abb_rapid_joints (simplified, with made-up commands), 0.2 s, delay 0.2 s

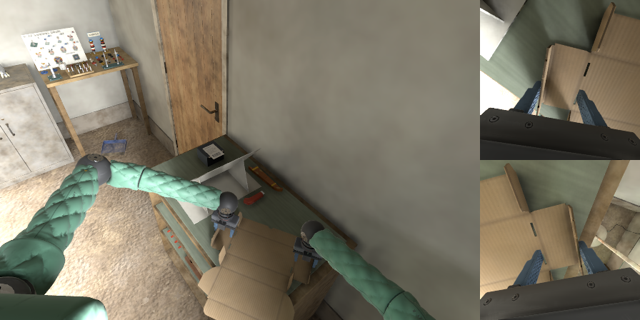R joints 78 39 -103 93 76 -73 -132, 801 -188 65, 1 -6 -100, 18 -98 6, 64. L joints 75 41 -100 101 73 -77 -106, 734 175 64, -2 6 -100, 18 -98 -6, 63. Torso joints 897. Base. Camera 167 -212 1135, 64 36 -68, 53 -85 4
T_ROB_R: MoveAbsJ [78.3,38.6,-102.5,93.1,76.3,-73.2,-132.1], v10, fine, tool0;
T_ROB_R: g_MoveTo 64.0;
T_ROB_L: MoveAbsJ [74.9,41.2,-99.6,101.5,73.3,-76.9,-106.0], v10, fine, tool0;
T_ROB_L: g_MoveTo 63.3;
Set_torso [897.0];
Set_base [0.0,0.0,0.0];

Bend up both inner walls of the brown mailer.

T_ROB_R: MoveAbsJ [76.9,36.6,-102.1,93.0,77.3,-70.6,-130.6], v150, fine, tool0;
T_ROB_R: g_MoveTo 60.0;
T_ROB_L: MoveAbsJ [73.1,38.6,-98.3,100.1,72.6,-73.9,-104.7], v150, fine, tool0;
T_ROB_L: g_MoveTo 60.3;
Set_base [0.5,-0.1,0.0];
